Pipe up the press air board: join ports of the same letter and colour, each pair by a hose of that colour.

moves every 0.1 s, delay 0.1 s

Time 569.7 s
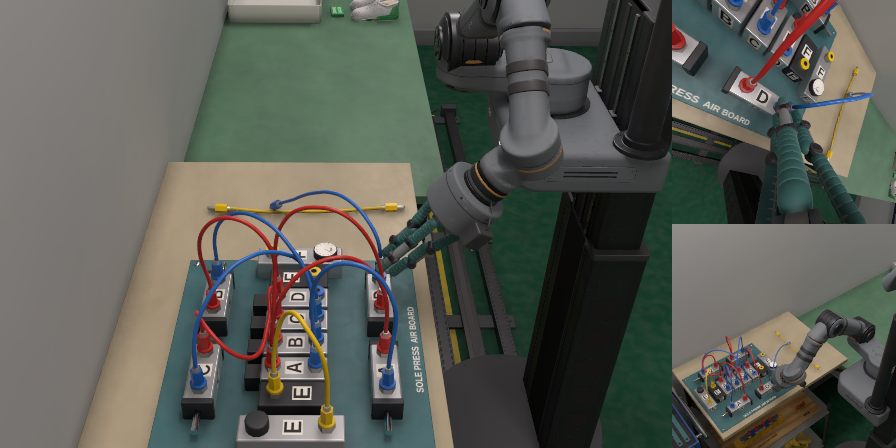C536 R522694491439578512423437512019e565598526

R500514503501500496500
R499513503
R500512503502501496500
hold
hold
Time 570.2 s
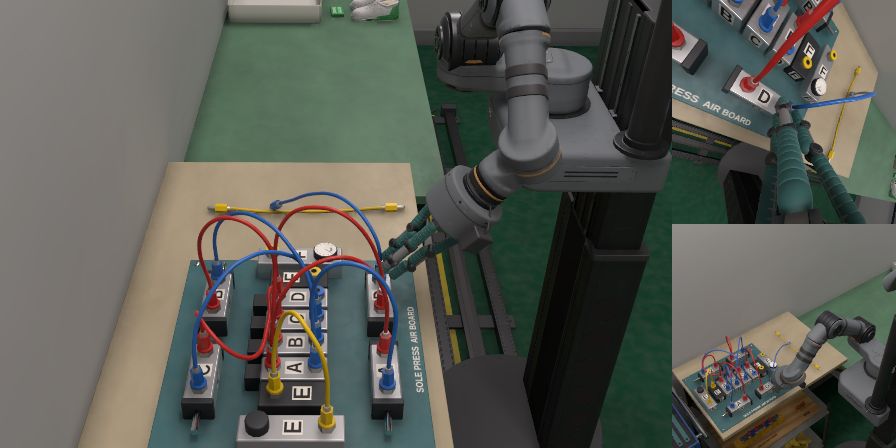C536 R522695491439578513423438512019e564599525

R500513504
R500512504
R500508502500500498500e499505503
R500503501500500499500
R501500500500500500500
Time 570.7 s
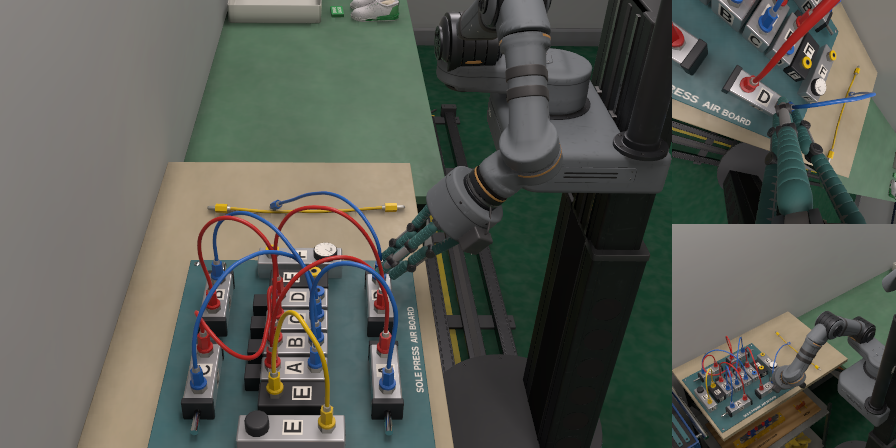C536 R522695491438578513423437512019e565599526

R501498500
R501497500
hold
hold
hold
hold
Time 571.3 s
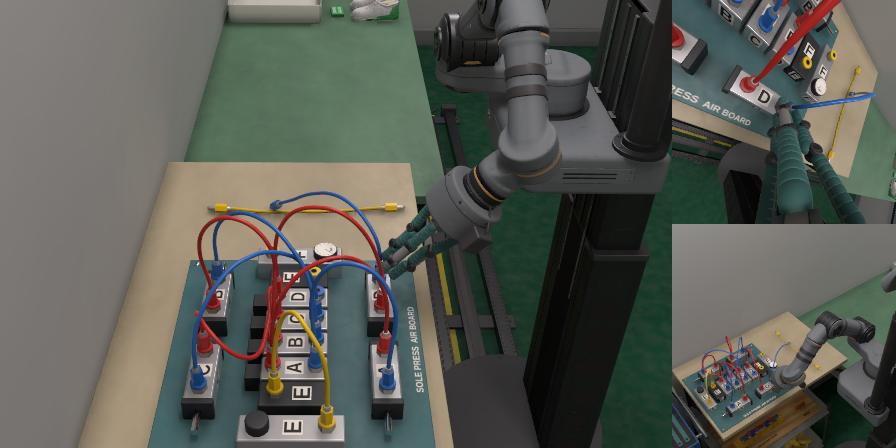C536 R522695491439578513423438512019e565599526

hold
hold
hold
hold
hold
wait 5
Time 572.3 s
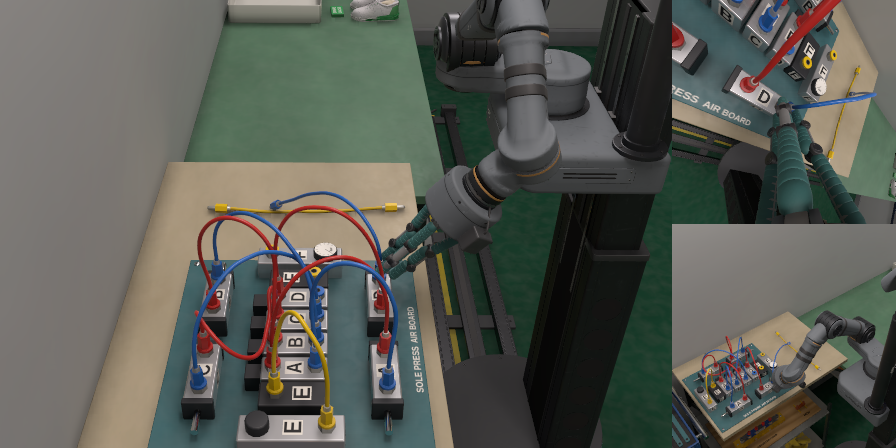C536 R522695491439578513422438512019e564599526

hold
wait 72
R501497500499500501513
hold
R501498500
hold
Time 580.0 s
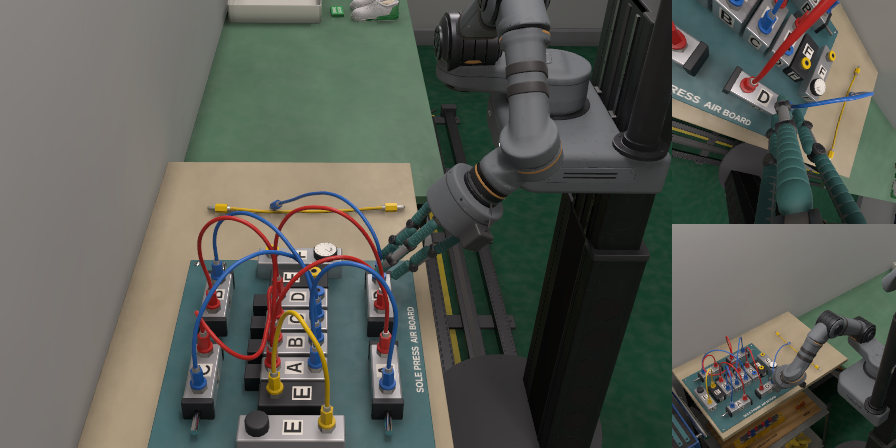C536 R522694491439578512423437512030e565599527

R500501500
R507496500501496499500
R516489500500491498500
R518482507500485495500
R515479517500480491500
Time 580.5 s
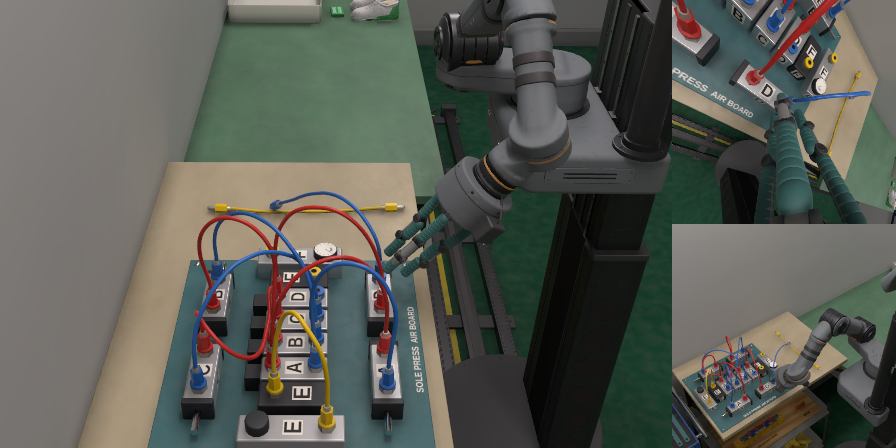C536 R526692490439579506421439505032e566596529

R502481530501478487500
R488485540502477485500
R481489544504478484500
R480490544505479485500
R481490541506480487500
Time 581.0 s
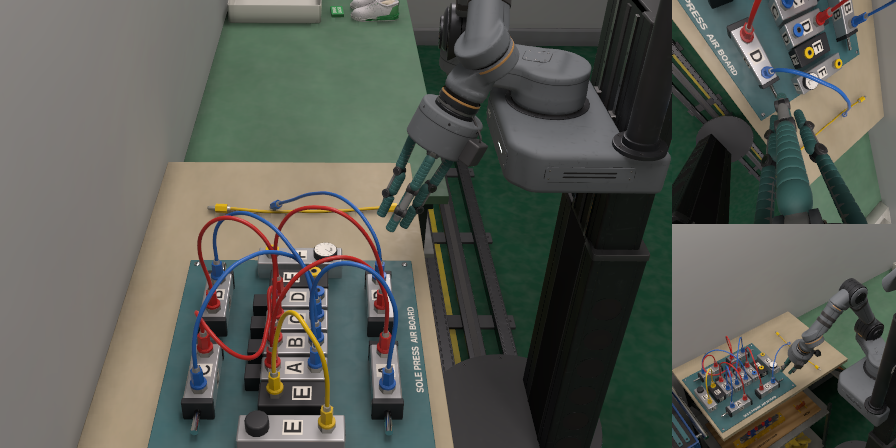C536 R524683509462592488414460468032e560579560

R482490538507481488500
R482490537508480489500
R481491539509479489500
R481491540510478489500
R480492538511477490500
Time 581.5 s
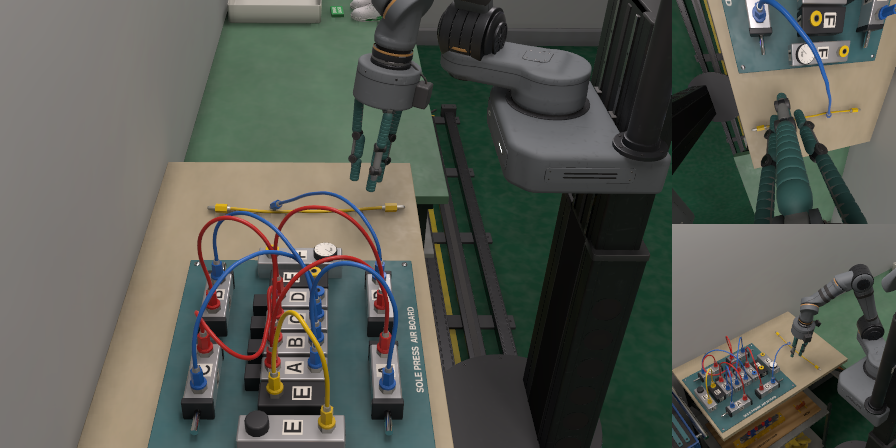C536 R513677533491599492429488431032e551573579

R479495535512476491500
R477499530512476492500
R476503524513475494500
R474507518513475496500
R473511512512475497500
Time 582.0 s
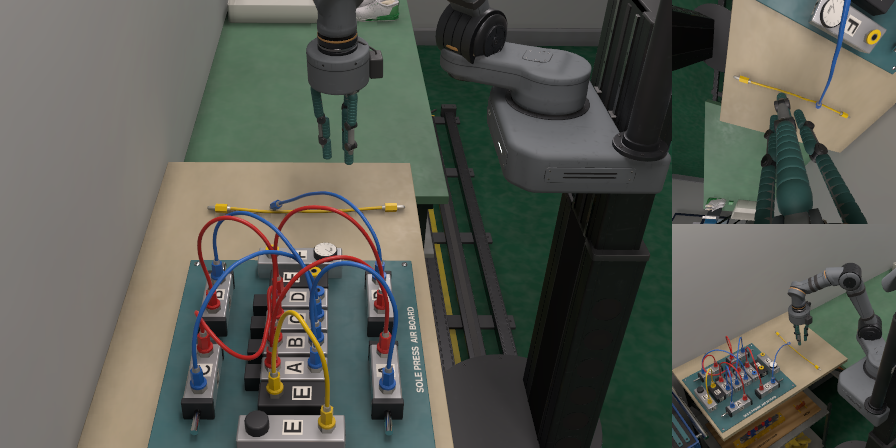C536 R502676547504599510462511408032e541577575

R473515507511474498500
R472517503511474499500
R472518501511474501500
R472519500511473502500
R473518499510473503500
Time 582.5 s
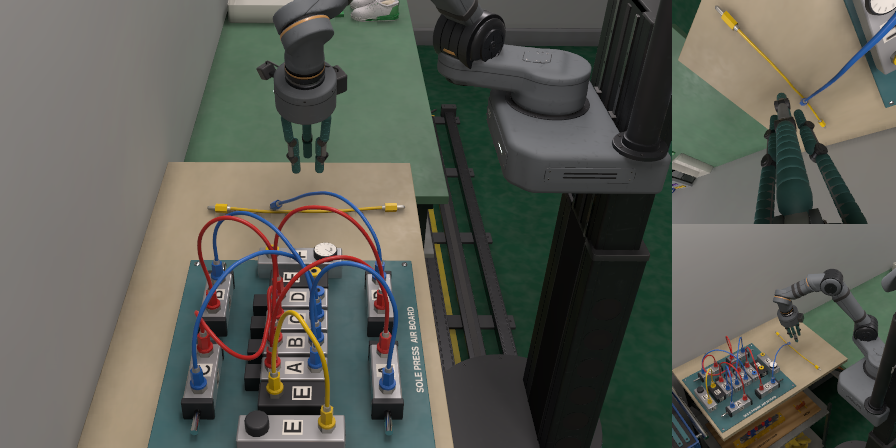C536 R488685550499595531508531405032e529585562

R473518499510474504500
R474519499509474505500
R478519500507475504500
R486517501504479503500
R494514501501486502500
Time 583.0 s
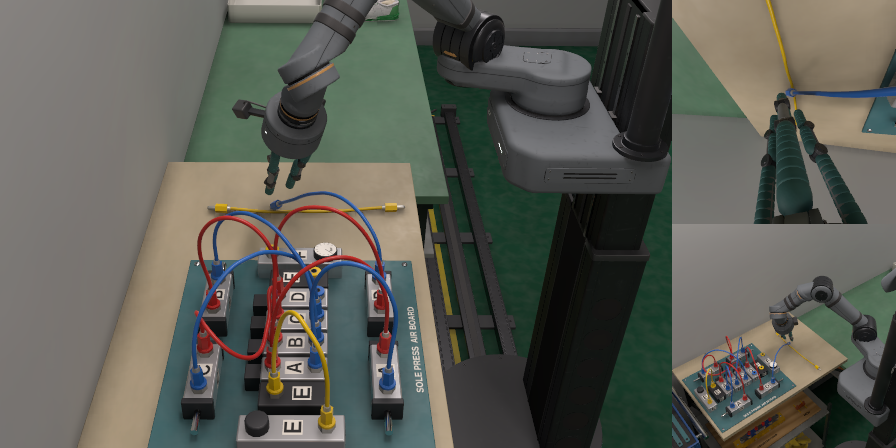C536 R474696551476589540549546426032e525592553

R498507500500493501500
hold
R500500499
hold
R501502500
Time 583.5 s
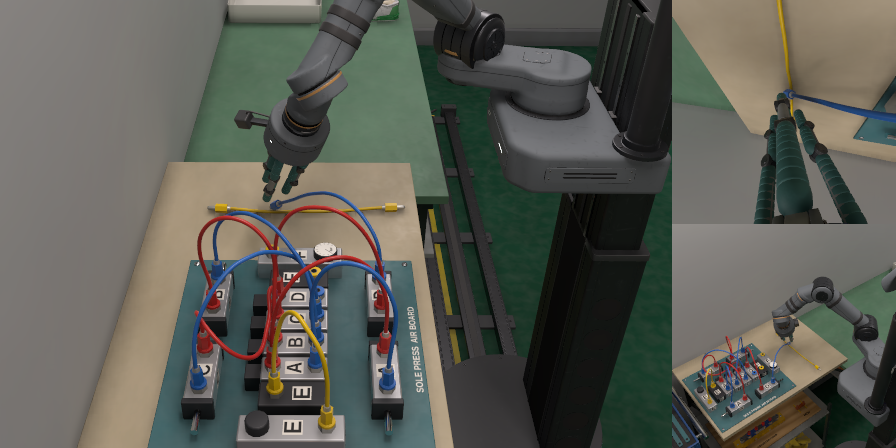C536 R474698551473588538553547430032e525593553

R501507501
R501512502
R501514503
R500513503
R500511502
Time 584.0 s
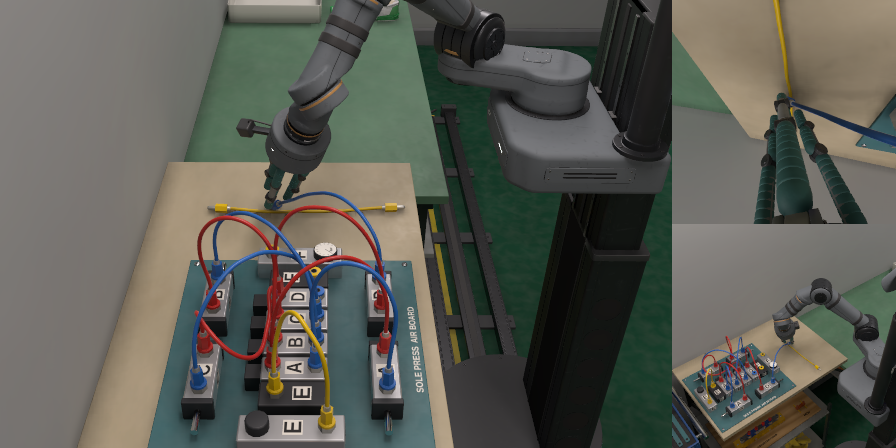C536 R474703552473588538553547429032e523595552

R499508501500501500468
R499505501
hold
R500501501
R500501501
